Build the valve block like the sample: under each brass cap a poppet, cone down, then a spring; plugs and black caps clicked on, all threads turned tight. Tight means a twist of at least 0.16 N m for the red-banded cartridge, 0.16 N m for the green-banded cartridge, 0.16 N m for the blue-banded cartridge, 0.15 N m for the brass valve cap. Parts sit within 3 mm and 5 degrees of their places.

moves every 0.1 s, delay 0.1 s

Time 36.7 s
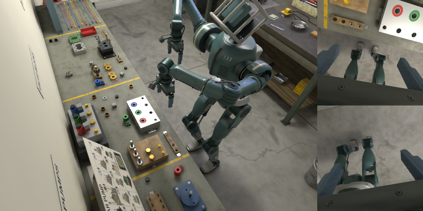C548 R522716537501600500454500589110e530644610 L504718455499600500455500589110e570672419

hold
B501499500
B503495500
B506491500
B509486499
B512481499
B514477499
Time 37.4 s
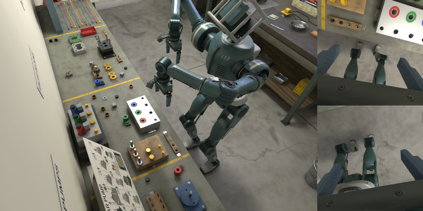C548 R518716539500600500454500589110e527644612 L501718457499600500455500589110e566672421

B517474499
B519471499
B520468499
B521466498
B523465498
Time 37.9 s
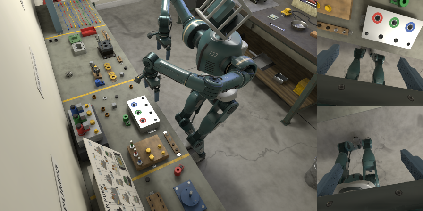C548 R503716549501600500454500589110e512644622 L485718467499600500455500589110e550672430

B524464499
B524463499
B524463498
B523464498
B522465499
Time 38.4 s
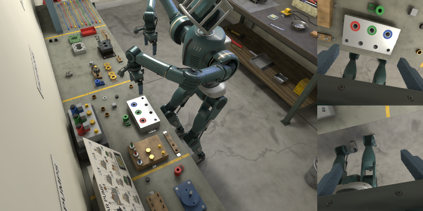C548 R482716561501600500455500589110e492644634 L464718480499600500456500590110e529672443

B521467499
B519470499
B517473499
B515476499
B513480499
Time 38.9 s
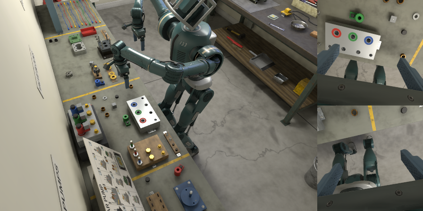C548 R464716573501600500455500589110e474644645 L446718491500600499456500590110e511672453

B511484499
B508489499
B504493500
hold
hold
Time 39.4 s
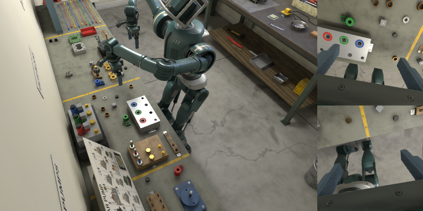C548 R456716578501600500456500590110e466644650 L437718496500600499456500590110e502672458

hold
hold
hold
hold
hold
hold
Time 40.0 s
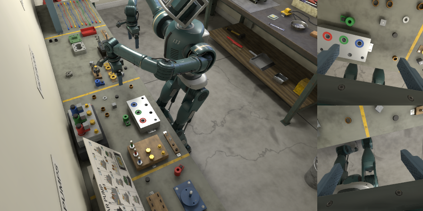C548 R456716578501600500456500590110e466644650 L438718496499600500456500590110e503672458

L500500501501499500500
L500500502502497501500
L501499504505495501500e504499496
L502498506508493501500e506497495
L502497509510490502500e508497493
L502496511512486502500e510498491
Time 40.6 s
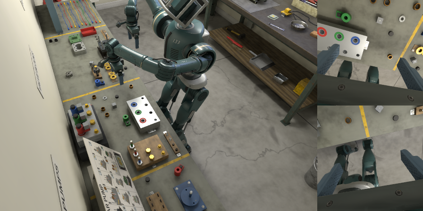C548 R456716578501600500456500590110e466644650 L438718498498600507450493586110e504671457

L502493513515484501500e512497490
L503490515518481500500e514497489
L503487516521478499500e517497487
L503483517524475497500e519497486
L502478517527472495500e521498485
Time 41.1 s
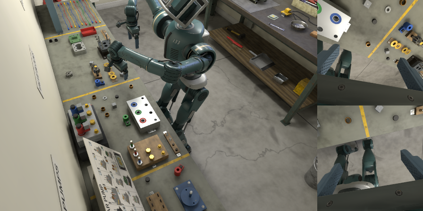C548 R456716578501600500456500590110e466644650 L439713505490593535426470560110e511670451

L501473515530470493500e524500484
L500467512533468490500e526498485
L498461508537466487500e528499485
L497457502540465484500e530501485
L495454494543465481500e531502486
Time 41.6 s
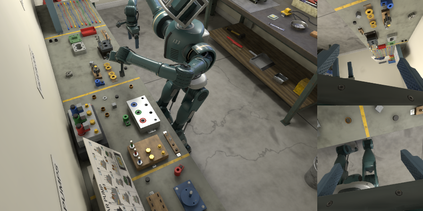C548 R456716578501600500456500590110e466644650 L440697513470564571406470487110e525669443

L494453485547465478500e533504486
L493454474550466475500e534507487
L493457463554467473500e535508489
L494464453558468472500
L497473444560469471500
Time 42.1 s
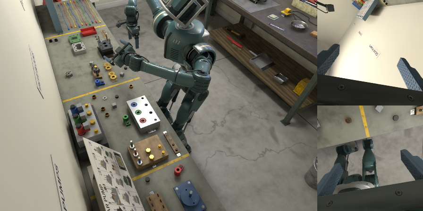C548 R456716578501600500456500590110e466644650 L437672502435514575439549438110e543671436

L501485437563471471500
L506499434565472472500
L512515433567473473500
L518530436568473474500
L524544442567473474500e533520500
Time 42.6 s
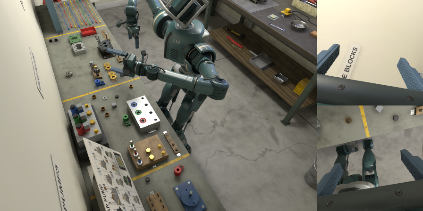C548 R456716578501600500456500590110e466644650 L439667468404493527500597525110e564679433

L529555451562473475500e531517502
L533560459553472476500e526516503
L534561464541473475500e519513503
L534558468530475474500e511509502
L535554472520479473500e506503502
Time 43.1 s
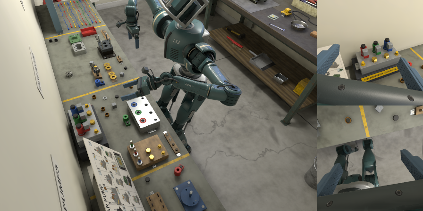C548 R456716578501600500456500590110e466644650 L455696442407533486493522597110e579689434

L538548475514483473500
L540542480511486473500
L541538487510488474500
L541532493510491475500
L541526497510493476500
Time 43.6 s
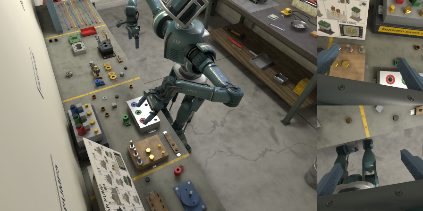C548 R456716578501600500456500590110e466644650 L476722430441578477466503594110e582691435

L539520500509494478500
L536516503509496480500
L533512505508497482500
L530508505507498485500
L526505505507499487500e501498502
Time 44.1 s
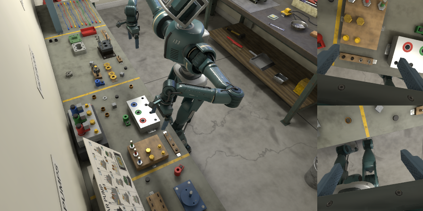C548 R456716578501600500456500590110e466644650 L497733431478597489457501590110e583692435

L521504505506499488500e500496500
L517502504505499491500e500497501
L513501504504500493500e500499500
L509500502502500495500
L504501501501500497500
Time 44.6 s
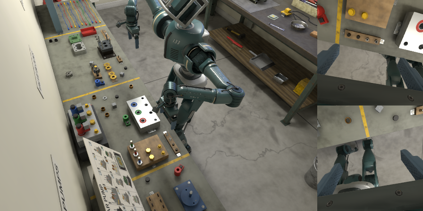C548 R456716578501600500456500590110e466644650 L508735433498600499456500590110e584692435

L501500500
hold
L500500500
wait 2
R498499501500501500500
R494498504499502501500
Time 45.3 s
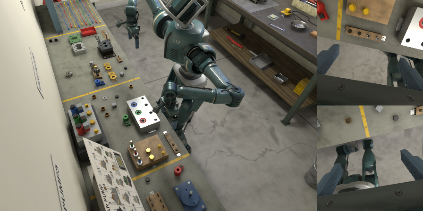C548 R456716578501600500456500590110e466644650 L509735433500600500456500590110e583692435

R490496508498504502500
R485494512497506502500e507507516
R481492515496508502500e510509519
R479492519495509503500e510515523
R477492523495510503500e510520526
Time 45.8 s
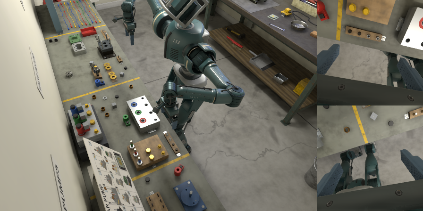C548 R449712583497600495466504594110e469647657 L509735433500600500456500590110e583692435

R475494526494511502500e510525527
R475497529494511501500e509530527
R477500530493511501500e508536527
R478505529493510500500e505539524
R480511526493509498500e501543520
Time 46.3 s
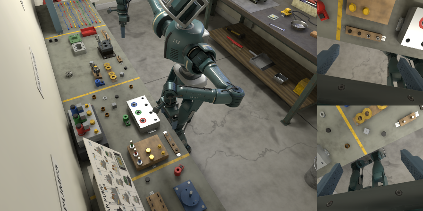C548 R436711598492598483485516598110e474663672 L509735433500600500456500590110e583692435

R481516521493507496500e497546515
R482521515494505496500e492548509
R484525507495503495500e485549502
R486527498496500495500e480547495
R488527490498497495500e476544488 Le500500501
